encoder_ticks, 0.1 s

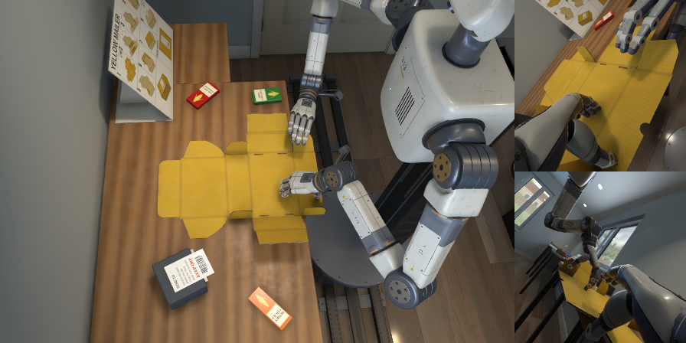R joints 46 60 -121 99 41 54 -5, 296 -136 38, 25 75 -62, 20 58 79, 96, tips 14 -14 122, 21 106 124, 4 107 125, -12 107 122, -28 104 102. L joints 7 32 -61 125 2 -75 39, 318 44 22, -7 5 -100, -88 48 9, 83, tips 15 2 125, 21 -95 125, 4 -96 125, -12 -96 122, -28 -97 106. Torso joints 764. Camera 568 621 1256, -8 -47 -88, -100 8 5
2573,2729,669,3175,2516,2667,1993,96,14,-14,122,21,106,124,4,107,125,-12,107,122,-28,104,102,2132,2406,1359,3473,2066,1194,2496,83,15,2,125,21,-95,125,4,-96,125,-12,-96,122,-28,-97,106,764

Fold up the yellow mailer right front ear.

2603,2768,679,3255,2514,2614,1996,96,15,-12,124,21,106,124,4,106,125,-12,107,122,-28,104,102,2137,2404,1358,3460,2089,1191,2489,85,15,2,124,21,-95,125,6,-99,126,-12,-96,122,-28,-97,106,763
